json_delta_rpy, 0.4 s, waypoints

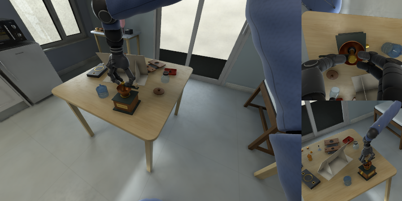R 697 142 181, 0 1 -100, 48 88 1, 28, tips 0 -26 159, 15 24 160, -15 24 160. Base. Camera 139 -4 555, 74 -2 -68, -3 -100 0

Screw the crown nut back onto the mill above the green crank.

{"arm": {"position": {"x": 1.1, "y": -0.8, "z": -0.4}, "rotation": {"roll": -0.2, "pitch": -0.3, "yaw": 46.4}, "thumb": {"thumb_x": 0.0, "thumb_y": 0.3, "thumb_z": -0.8}, "index": {"index_x": 0.0, "index_y": 0.1, "index_z": -0.1}, "middle": {"middle_x": 0.0, "middle_y": 0.7, "middle_z": 0.0}}}
